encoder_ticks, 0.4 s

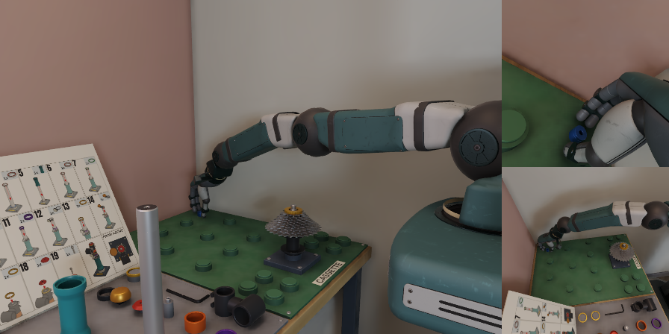R joints 18 87 25 24 0, 845 -246 18, 12 -4 -99, 94 -32 12, 32, tips 15 23 124, 21 70 126, 5 71 125. Torso joints 646. Base. Camera 4 632 405, 58 -79 -20, -81 -59 -1
2258,3035,2331,2326,2052,32,15,23,124,21,70,126,5,71,125,646,0,0,2048

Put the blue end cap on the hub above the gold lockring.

2258,3036,2331,2325,2052,24,15,28,125,21,64,126,5,67,126,646,0,0,2048
